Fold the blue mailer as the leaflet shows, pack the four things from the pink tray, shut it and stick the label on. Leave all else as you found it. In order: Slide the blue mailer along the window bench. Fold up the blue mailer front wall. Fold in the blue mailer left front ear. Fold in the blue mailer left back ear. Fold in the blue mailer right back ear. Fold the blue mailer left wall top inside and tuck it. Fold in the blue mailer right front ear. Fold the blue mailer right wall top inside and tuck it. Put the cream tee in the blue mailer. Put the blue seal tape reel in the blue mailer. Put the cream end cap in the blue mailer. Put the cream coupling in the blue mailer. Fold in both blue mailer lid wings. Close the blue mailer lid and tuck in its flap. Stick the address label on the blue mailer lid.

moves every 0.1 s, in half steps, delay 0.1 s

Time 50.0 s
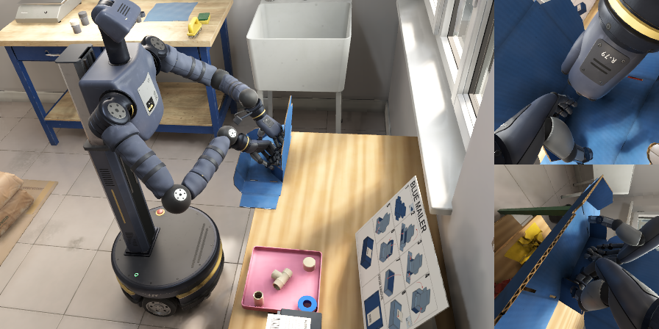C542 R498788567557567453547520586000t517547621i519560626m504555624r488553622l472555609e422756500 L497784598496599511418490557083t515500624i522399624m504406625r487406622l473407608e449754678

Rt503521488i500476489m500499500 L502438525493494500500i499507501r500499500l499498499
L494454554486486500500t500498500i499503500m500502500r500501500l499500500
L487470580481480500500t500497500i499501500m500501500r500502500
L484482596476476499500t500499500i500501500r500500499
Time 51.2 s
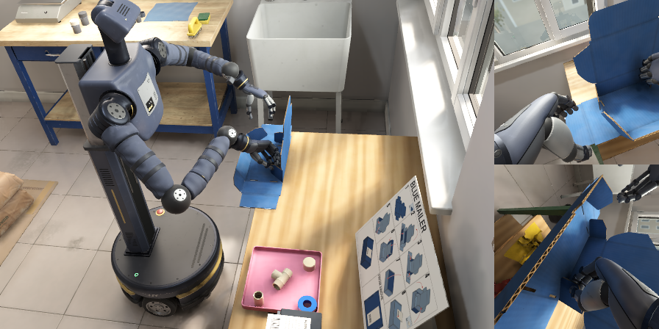C542 R498787567558567453548520586000t519547621i523560626m504555624r488553622l472555609e422756500 L488780641508590457401511505071t515495624i521410625m504409625r488410621l472410609e406746723

L479560549467468497500t500495500i500506500m500505500
Rt500522488i497475488 L479560549468468499500i500504500m500505500
L480560546471470500500t500498500m500501500l500501500
L481560541473472499500t500501500m500502500
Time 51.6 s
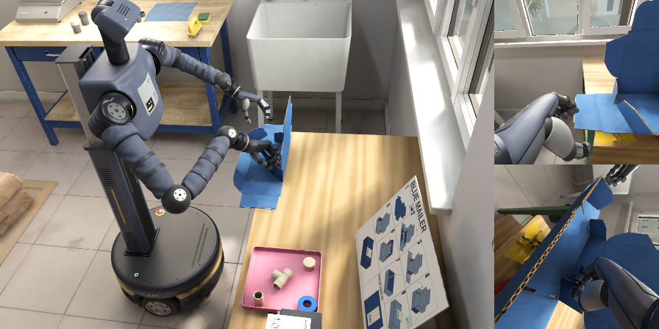C542 R498787567557567453548520586000t517547620i521560626m504555624r488553622l472555609e422756500 L485792651522577441403511479060t515490624i521415625m504414625r488415621l472413609e387750723

L484562523480480499500t500501500
L489564502487488499500t500501500
L497556485494494499500
L500546474
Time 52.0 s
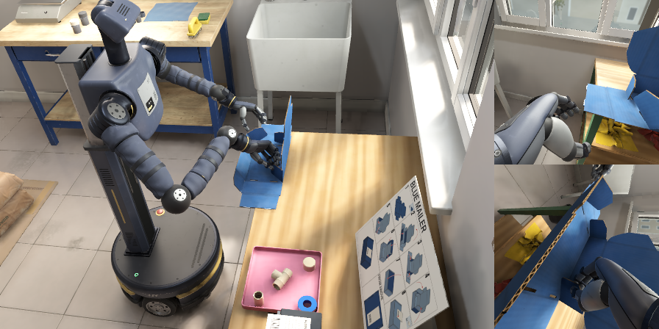C542 R498788567557567453547520586000t517547620i520560626m504555624r488553622l472555609e422756500 L482804653529570435406509467060t515491624i521415625m504415625r488415621l472413609e376760715

L503522467
L503498465t500502500i500499500m500499500r500499500l500498500
L503474475503502501500t500503500i500498500m500498500r500498500l501499500
Rm501500500 L501456487506504498500t500501500i500499500l500499500
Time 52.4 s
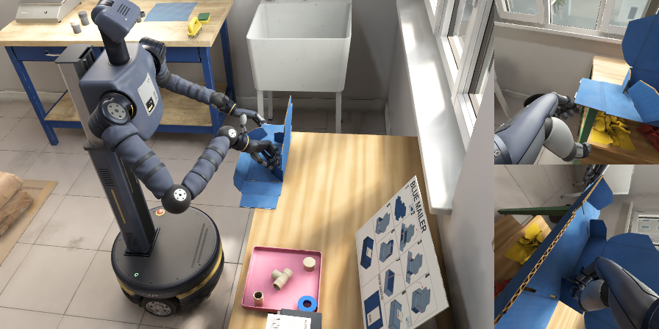C542 R498788567557567453547520586000t517547620i520560626m504555624r488553622l472555609e422756500 L483805646529571436406509468063t515492624i521414625m504415625r488414621l472412609e376765710

L500448493508506495500t500504500i500496500m500496500r500496500l500497499
L498448489510506493500t500501500i500498500m500499500r500499500l500498500
L500450481513508494500t500506500i501492500m500494500r500495500l500495498
L500452474516510492500t500501500i501496500m500499500r500499500l500499500
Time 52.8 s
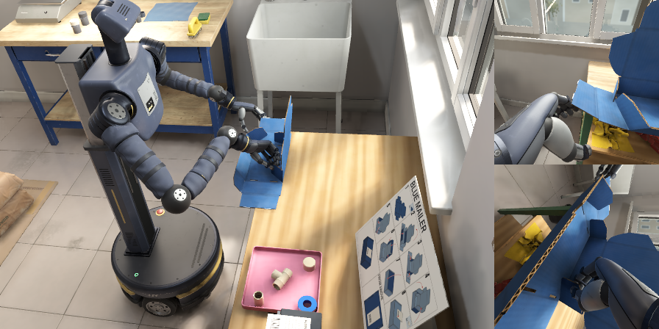C542 R498788567557567453547520586000t517547620i520560626m505556624r488553622l472555609e422756500 L482794644530574440405516473069t515495624i521410625m504411625r488411622l472409609e378763712

L499454465517512489500t500506500i501491500m500494500r500494500l500494498e526494507
Rt501521489 L498460461517512489500t500502500i501496500m500498500r500498500l500497499e528500503
L497470454517508486500t500507500i501492499m500493500r500493500l500494497e515524476
L494480451519500481500t500503500i501497500m500497500r500497500l500497499e495552444
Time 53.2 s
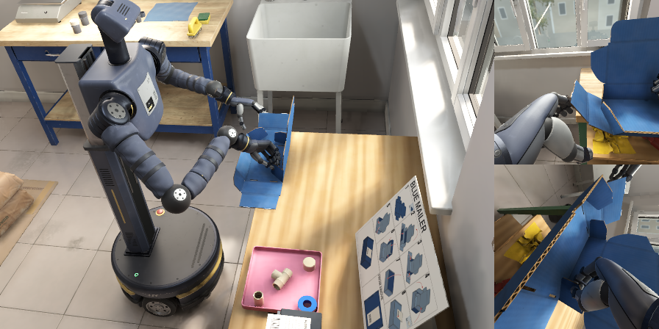C542 R499787567557567452548520586000t516547620i520560626m505556625r488553622l472555609e422756500 L481785636532579447405527482082t515500624i521401625m504406625r487406622l473406607e383765711

L495490448520492475500t500506500i501494499m500494500r500494500l499494497e476564420
L496498446520488472500t500502500i501498500m500498500r500498500l499496498
L496502446520488472500t500506500i500497500m500494500r500494500l500495497
L498508449520490475500i500498500l500497499
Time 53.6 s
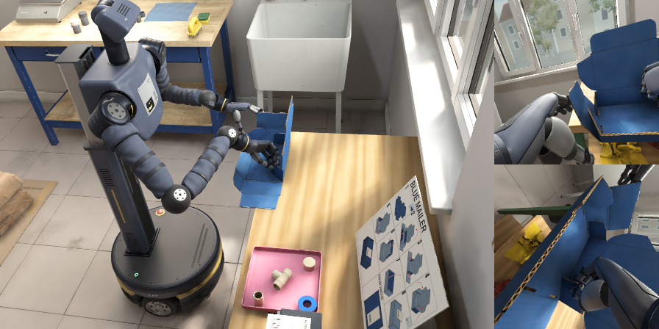C542 R498787567557567453548520586000t516547621i520560626m505556625r488553622l472555609e422756500 L481783626551577462414548481094t515506624i521394624m504400625r487400622l472400605e376778691

L503504453516492480500
L509494458512494485500i500502500
L516484473506498491500i501503501
L520476487502500496500t500498500i501504501m500502500r500501500l500499500
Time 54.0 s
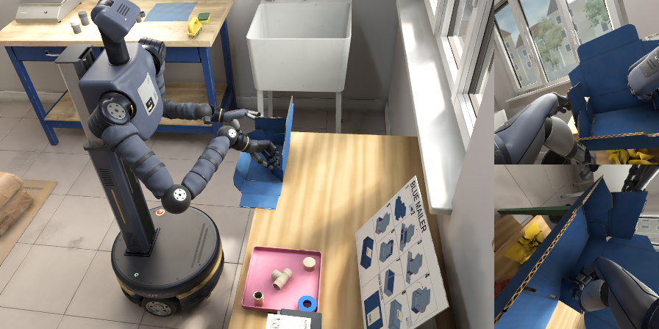C542 R498787567557567453548520586000t516547621i520560626m505556625r488553622l472555609e422756500 L483782618562573472421559482096t515509624i521396624m504397625r487397622l472398604e373783677

L517480496501498497500r500502500l500501501
L511490498501496497500t500497500i500504501r500501500l500501500
L506496498501494497500t500496501r500506500l500505503
L505496497501494497500t501491502i500504501m500501500r500506500
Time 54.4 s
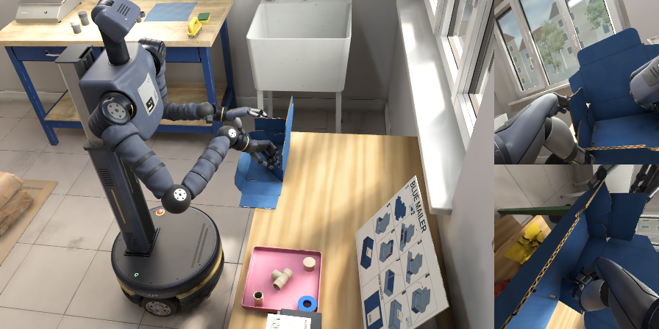C542 R498787567557567453548520586000t516547621i520560626m505556625r488553622l472555609e422756500 L485779617564572474423561480093t514508624i521400626m504399625r487399622l472400605e375785673

Ri500474487m499500500 L505498497501492497500t501487502i500505501m500502500e500504486
L505498497499490496500t501487502i500505501m500503500
L505498497501490494500t501493501i500503500r500502500l500501501e498502487
L503500498503490493500l500502501e502502492
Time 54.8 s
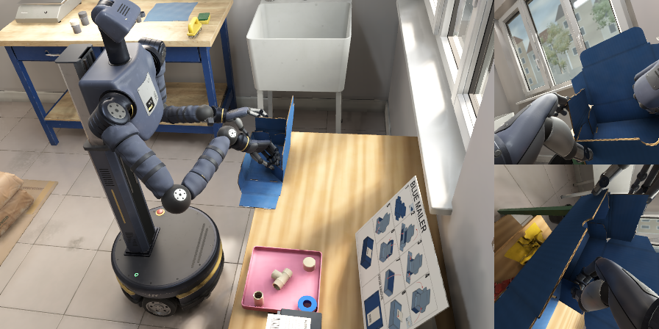C542 R498788567557567453547520586000t515547620i518559626m504557625r488553622l472555609e422756500 L486778617568570479427563475080t514498626i520404626m504402625r487404622l472403606e375785669

L504500499501494494500i501502500r500502500
Lm500501500r500502500
hold
Lt502497500i500501500
hold
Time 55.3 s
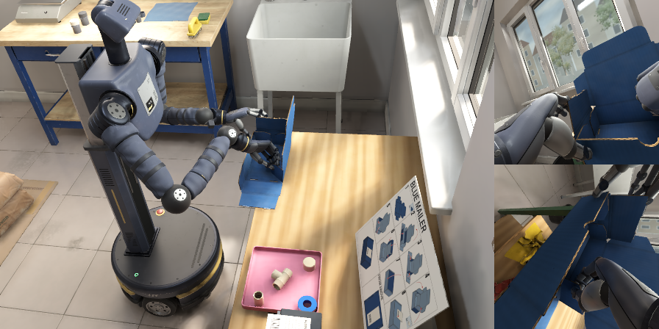C542 R498788567557567453547520586000t515547620i518559626m504557625r488553622l472555609e422756500 L486778617570569481429565474079t514498625i521406626m504403625r488407622l472405607e375785669

L506498498503508498500m500501500l500501500
L509498496507522496500t501496500i500501500m500502500r500501500
L509500496508532495500i500502500l500501500
L507500493508534495500r500502500
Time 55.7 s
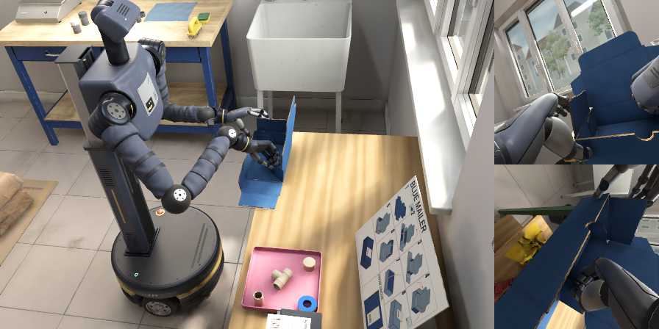C542 R498788567557567453547520586000t515547620i518559626m504557625r488553622l472555609e422756500 L487778616569568474428568486076t514497625i520407626m504404625r488408622l472407607e379784678

L502498489508534495500t502496500i501502500m500502500r500502500l500501501e542472580
L501500487508534497500i501502500r500502500
Rt502518490i502476488m501493496 L501502487508534502500t502496500i501502500m500502500r500502500l501502501
L503504486510534505500t501495500i501502500m500502500r500502500l501503501
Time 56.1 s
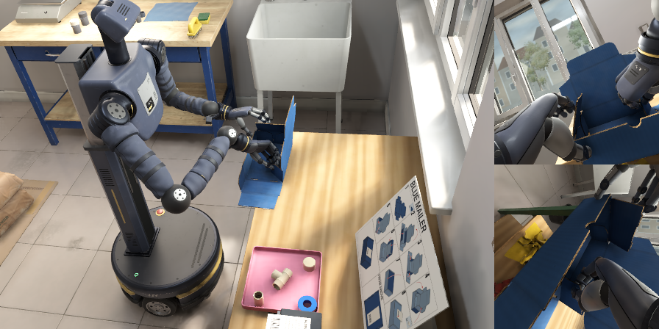C542 R498788567557567452548520586000t515546621i518559626m504556624r488553622l472555609e422756500 L487778614562569462429569509073t514496625i519409626m504406625r488410622l472408608e389777695

Rt502519490i502475488m500496498 L503504486513534508500i502502500m500502500r500502500
L503504486515532512500t502494500i502503500m500502500r500502500l500502501
L504506488517528515500m500502500r500502500
L504506488521524517500t502493500i501503500m500502500r500502500l500502500
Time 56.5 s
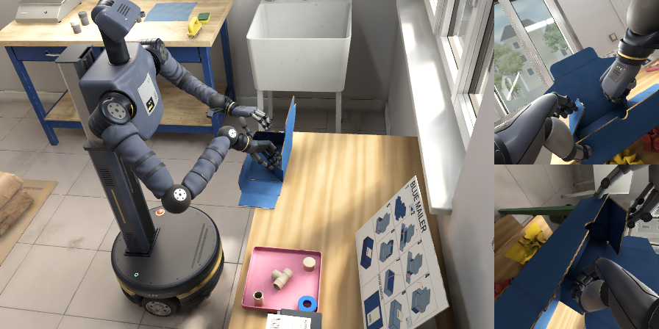C542 R498788567557567452548520586000t515546620i519559625m504555624r488553622l472555609e422756500 L487779611547577457428561533070t514495625i520411626m504408625r488412622l473411609e406764709

Rt502520490m501498499 L506508487524520518500t501493500i501503500m500502500r500502500l500502500
L506508487526516519500t501493500i501504500m500503500r500503500l500501500
L504508488528512520500t501493500r500503500l499500499
L504508488529510519500t501493500i500504500m500503500r500503500l499499499
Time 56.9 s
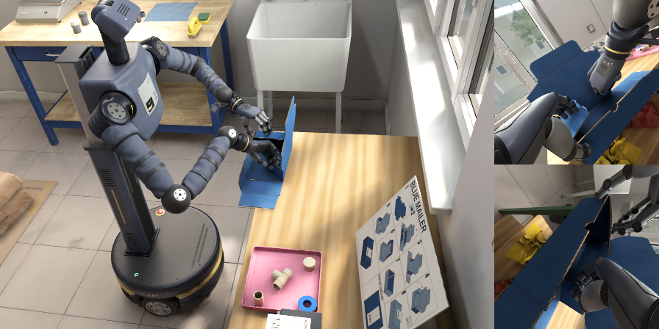C542 R498788567557567452548520586000t516546620i519559625m505555624r488553622l472555609e422756500 L487781609531590468426544551064t515492624i521413625m504411625r488415622l474417611e422753711

L504508488531506518500t501492500i500504500m500503500l499499498
L504508488531504518500t501491500i500505500m500503500r500502500l499499498
L502508489531504518500t500493500m501503500r500503500l499501498
Rt502521489m500498500 L502508492527504516500m501503500r500503500
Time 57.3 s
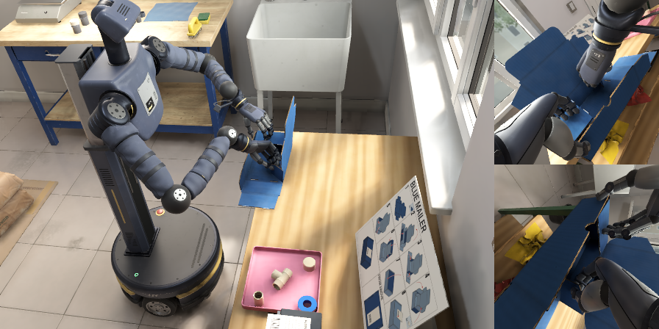C542 R498788567557567452548520586000t516546620i519559625m505555624r488553622l472555609e422756500 L487782608518598488424521561056t515487625i521418625m504413625r488418622l473417609e434750705

L503508498519510511500t500497500i500499500r500501500
L503508505512516507500t500500499r500499500l500498500
L504510509505518504500t500509500i500492500m500495500r500491500l500491500
L503510512503518505500t499504500i500498500m500501500r500497500l500493500
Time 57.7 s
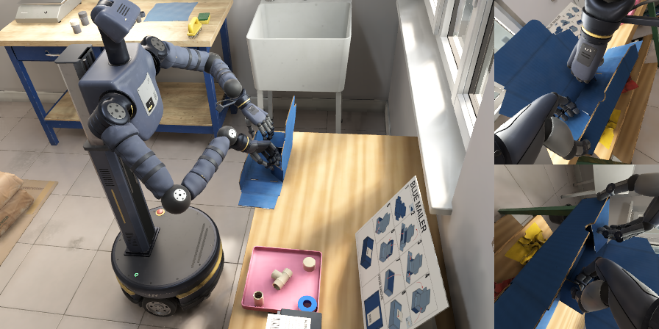C542 R498788567557567452548520586000t516546620i519559625m504555625r488553622l472555609e422756500 L487783609513599497430511570058t516489624i521416626m504415625r488417621l472414609e438747704

L506508513505520504500t499510500i500492500m500493500r500490500l500492498e505474516
L508508512505522504500i500493500m500492500r500490500
L509510513505526504500t500506500m499491500r499490500
Rt503521489m499499500 L511510514506530506500r500497500
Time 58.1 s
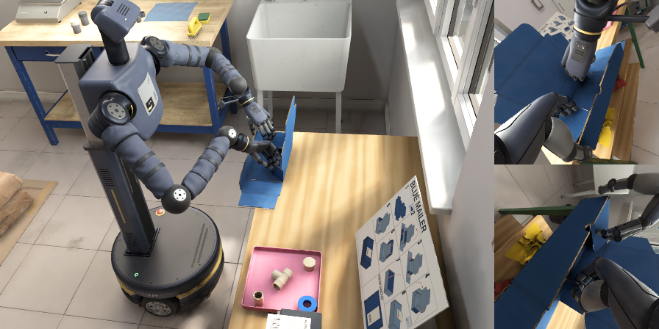C542 R498788567557567452548520586000t516546620i519559625m504555625r488553622l472555609e422756500 L488784611510599498443507582076t515498624i521407626m505406625r488405621l472408608e439742706

L517510511506532506500t500501500r500501500l500497499
L519510507506532506500t500499500i500501500m499500501r500502500l500499500
L518512505506532506500t500498500m500501500r500505500l500501500
L518512502506532506500t500493500i500503500m500503500r500506500l500503501
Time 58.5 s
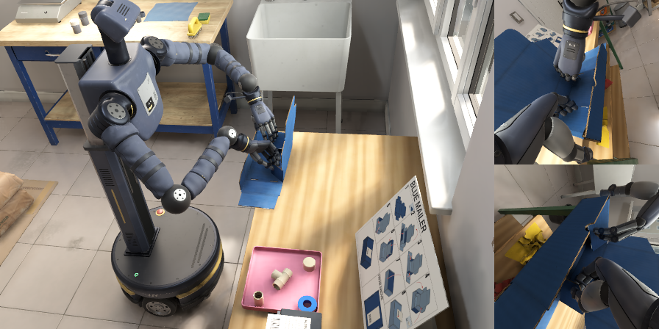C542 R498788567557567452548520586000t516546620i519559625m503555625r488553622l472555609e422756500 L491785613507600500464502593077t515498625i521408626m504404625r488406621l472408608e442738706

L517514501508532505500t500490500i500505500m500504500
L517514501508530505500t500490500i500505500m500505500r500505501l500502501
L517514501506530506500t500495500i500504500m500505500r499502501l500504501
Rt503522489m501500500 L517516501506530506500t500496500i500504500m500505500r499502501l500506500
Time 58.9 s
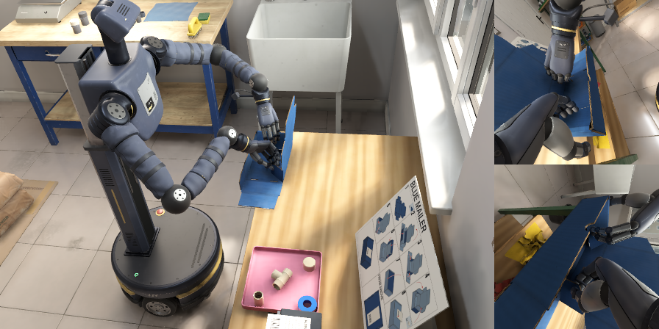C542 R498788567557567452548520586000t516546620i519559625m503555625r488553622l472555609e422756500 L495787613504600503487498599062t515488625i521413626m504410625r488411621l472411609e447737701

L516516499506530506500t500497500i500504500m500504500l500505500
L515514497508530505500
L515514497507530503500t500496500i500504500m500505500l500501500
L515514497505530504500t500496499i500504500m500505500l500504500
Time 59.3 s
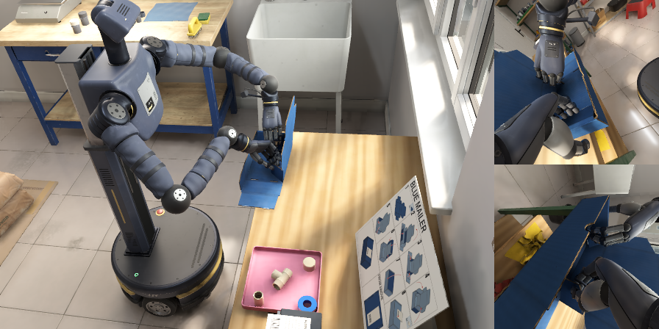C542 R498788567557567452548520586000t516547620i519559625m504556625r488553622l472555609e422756500 L498790613503600506511493599054t515485625i521417625m504414625r487412622l472416609e452738694

L511510498505522504500t500496499i500504500m500505500l500504500
Lt500496499i500505499m500504500l500505500
Lt500504501i500502500r500504500l500501500
Lt500505501m500503500r500508500l500498500
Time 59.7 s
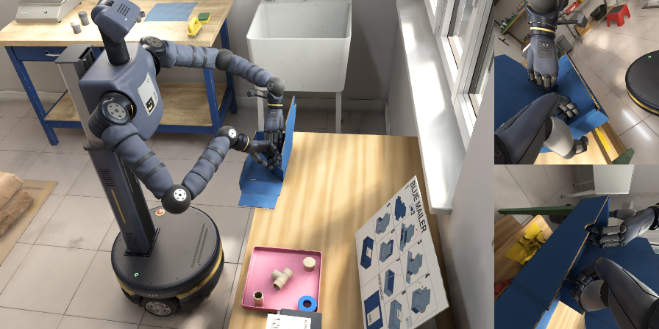C542 R498788567557567452548520586000t516547621i519559625m504556625r488553622l472555609e422756500 L499791612502600508520492598047t515481624i521420625m504419625r487413622l472421609e454738690

Lt500501500m500500501r500501500l500502500
L504504502500500500500t500495499i500503500m500501500r500506500
L504506502498502501500t500492499i500504500m500502500r500507500
L504508499497502499500r500508499
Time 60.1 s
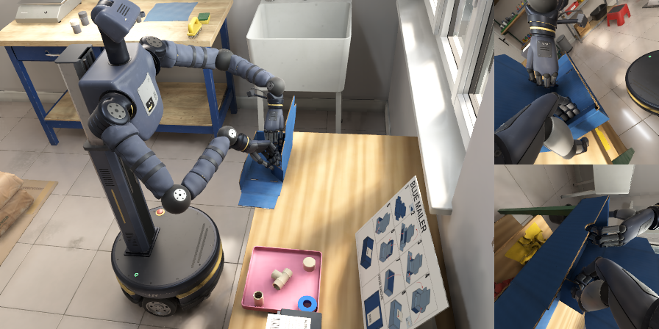C542 R498788567557567452548520586000t516547621i519559625m504556625r488553622l472555609e422756500 L499791613501600508521492597044t515480624i521421625m504420625r487421622l472423609e454738690

L504508499497502499500t500495500i500504500m500502500r500505499l500501500
Rt503521488i501475488m499500500 L506508501t500496500i500504500m500503500r500504500l500502500
L506508501497500502500i500504500l500503500
L506508498497502502500t500497500i500505500m500503500r500501500l500503500
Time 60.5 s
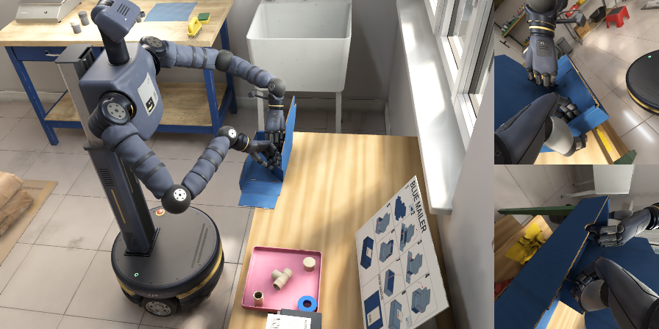C542 R498788567557567452548520586000t516547620i520560626m504556625r488553622l472555609e422756500 L500793612501600505522495597036t515474624i521424626m504423625r487426622l472425609e454739689

Rt500519491i500477490m501493496 L506508498496502501500t500497500m500503500r500501500l500503500
L506506501t500497499i500504499m500503499r500501500l500503500
Rt500520490i499476489m501497498 L504504502498500501500t500495499i499505499m500503499l500503500
L503504501497500502500t500494499i499505499m500503500r500501500
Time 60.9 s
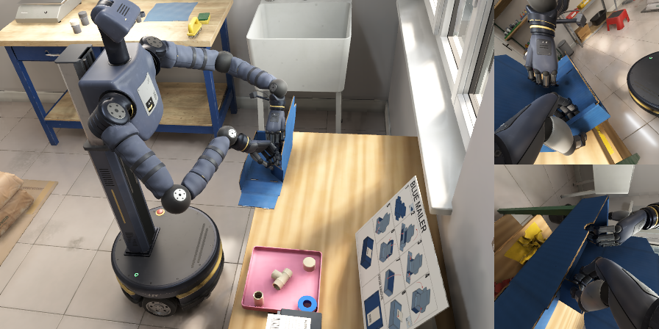C542 R498787567557567452548520586000t517546621i522559626m504554624r488553622l472555609e422756500 L500794612501600503523497597030t516472623i521427625m504426625r487427622l472429609e453740689

Rt500522488i498477489m500499499 L503502501496500501500t500494499i499505499r500502500
L503502501496500501500t500492498i500505499m500502500
Lt500491498i500506499m500503499r500502500l500501500
Ri501475488 L502502499496500501500t500491498i500507499m500503499r500502500
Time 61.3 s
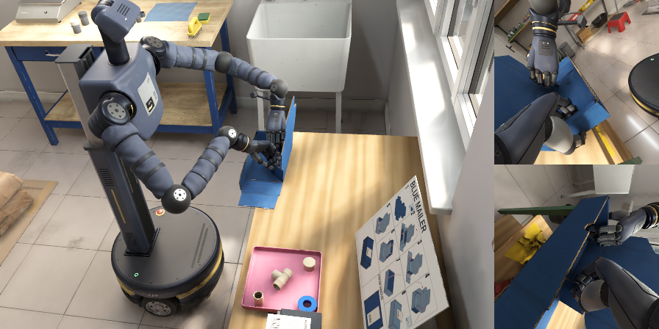C542 R498788567557567452548520586000t515547620i518560626m504556624r488553622l472555609e422756500 L500794613500600500523500597026t516470623i521429625m504428625r487429622l472430609e453740689

Lt500490497m500503499l500502500
L501502497497500502500t500488497i500507499m500503500r500502499
L501502497497500502500t500487497i500508499r500503499
L501502497496500501500t500486496m500503499
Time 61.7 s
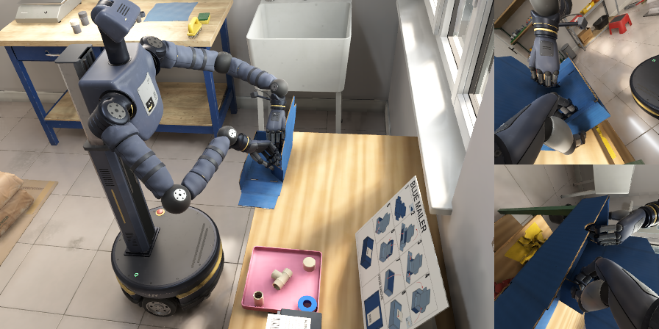C542 R499788567557567452548520586000t516546620i520559626m504555624r488553622l472555609e422756500 L500794613499600498523502597025t516470623i521431625m504430625r487431621l472432609e452741689

L502502499496500501500t500483495i499509498m500504499r500501500l501501500
Rt502521489m500499500 L502502499496502501500t500482495i499510498m500505499l501502500
L502502499494502502500t500481494i499510497r500501500
L501500497492500503500t500481494i500511497r500502500l500501500
